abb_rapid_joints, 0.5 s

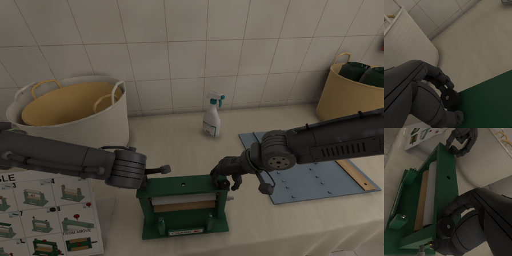R joints 125 48 -144 127 88 -20 8, 420 -128 205, 0 -2 -100, 45 89 -2, 36, tips 13 15 104, 20 64 106, 5 63 105, -9 34 55, -19 34 49. L joints 107 37 -120 129 52 -79 117, 457 122 203, -1 -1 -100, -96 -29 1, 36, tips 12 -15 104, 20 -64 105, 5 -63 105, -9 -34 55, -18 -32 50. Torso joints 744. Base. Camera 139 -6 661, 77 -6 -63, -7 -100 0
T_ROB_R: MoveAbsJ [124.9,48.2,-144.0,126.7,88.0,-20.2,8.0], vmax, fine, tool0;
T_ROB_R: g_MoveTo 36.1;
T_ROB_R: Set_thumb [13.0,15.0,104.5];
T_ROB_R: Set_index [19.9,63.9,105.5];
T_ROB_R: Set_middle [5.2,63.4,105.4];
T_ROB_R: Set_ring [-8.6,34.2,55.0];
T_ROB_R: Set_little [-18.6,33.6,49.2];
T_ROB_L: MoveAbsJ [106.5,36.7,-120.2,128.7,52.1,-79.2,116.7], vmax, fine, tool0;
T_ROB_L: g_MoveTo 35.9;
T_ROB_L: Set_thumb [12.0,-14.9,104.0];
T_ROB_L: Set_index [19.9,-63.6,105.4];
T_ROB_L: Set_middle [4.9,-63.4,105.1];
T_ROB_L: Set_ring [-8.6,-34.2,55.2];
T_ROB_L: Set_little [-18.2,-32.3,50.2];
Set_torso [744.2];
Set_base [0.0,0.0,0.0];

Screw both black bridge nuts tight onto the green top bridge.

T_ROB_R: MoveAbsJ [101.0,48.0,-114.6,105.9,130.2,-58.1,-76.4], vmax, fine, tool0;
T_ROB_R: g_MoveTo 35.8;
T_ROB_R: Set_thumb [13.1,14.8,104.5];
T_ROB_R: Set_index [20.4,63.3,105.6];
T_ROB_R: Set_middle [5.2,63.7,105.5];
T_ROB_R: Set_ring [-8.6,34.3,54.6];
T_ROB_R: Set_little [-18.4,33.8,48.7];
T_ROB_L: MoveAbsJ [117.7,13.0,-132.3,111.1,91.0,-83.1,158.2], vmax, fine, tool0;
T_ROB_L: Set_thumb [12.2,-15.0,104.0];
T_ROB_L: Set_index [19.5,-64.2,105.4];
T_ROB_L: Set_middle [4.9,-63.2,105.1];
T_ROB_L: Set_ring [-8.6,-34.3,54.8];
T_ROB_L: Set_little [-17.9,-32.3,50.3];
Set_base [-0.1,0.0,0.0];
